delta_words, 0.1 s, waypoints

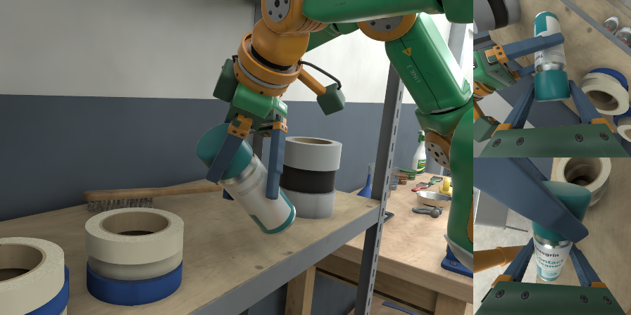R 30 152 539, -5 89 -45, -78 25 57, 65. L -15 93 512, -29 75 60, -12 59 -80, 65. Camera 245, 1 19 98, 100 -7 0

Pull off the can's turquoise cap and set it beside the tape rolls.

R up 1 away 1 tipaway 0 close 10 L left 15 up 20 near 12 tipaway 0 close 10
